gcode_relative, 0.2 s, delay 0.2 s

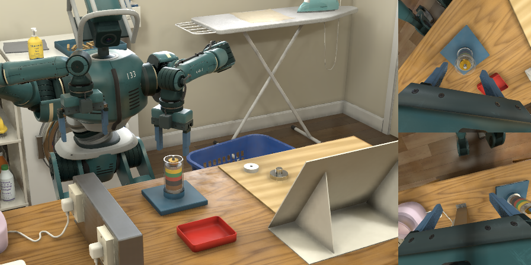R 375 -180 208, 0 0 -100, 0 100 0, 110. L 500 39 167, -1 1 -100, 82 57 0, 76. Base. Camera 2027 -637 902, -83 41 -38, 45 89 0

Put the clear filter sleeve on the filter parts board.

T2 G91 G1 X0.4 Y1.2 Z-16.1 A0.0 B0.0 C-0.5 S76.1
